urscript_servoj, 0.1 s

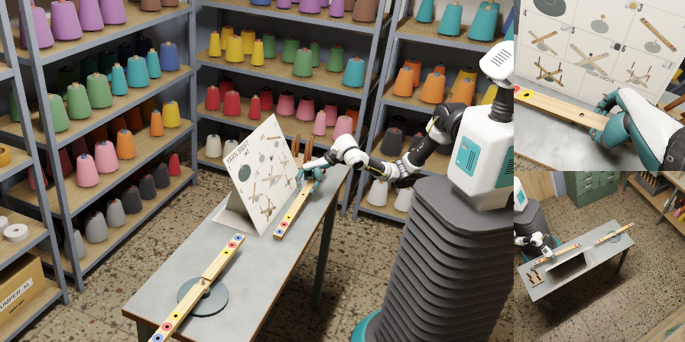R joints 3 23 123 7 -84 60, 463 -326 54, 25 28 -93, 74 -68 0, 26, tips 15 26 124, 23 67 125, 6 67 124, -10 42 56, -22 41 51. Torso joints 354. Base. Camera 1131 1032 1044, -28 -81 -52, -96 29 6
servoj([0.0558, 0.4015, 2.1388, 0.1219, -1.4596, 1.0407])
rq_move(185)
set_thumb([0.015, 0.026, 0.124])
set_index([0.023, 0.067, 0.125])
set_middle([0.006, 0.067, 0.124])
set_ring([-0.010, 0.042, 0.056])
set_little([-0.022, 0.041, 0.051])
set_torso([0.354])
set_base([0.000, 0.000, 0.0000])

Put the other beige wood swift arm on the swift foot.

servoj([0.1265, 0.3126, 2.2120, 0.0181, -1.6271, 1.0402])
rq_move(225)
set_thumb([0.019, 0.061, 0.110])
set_index([0.021, 0.050, 0.119])
set_middle([0.006, 0.051, 0.117])
set_ring([-0.011, 0.043, 0.055])
set_little([-0.021, 0.041, 0.051])
set_base([0.000, 0.000, -0.0004])
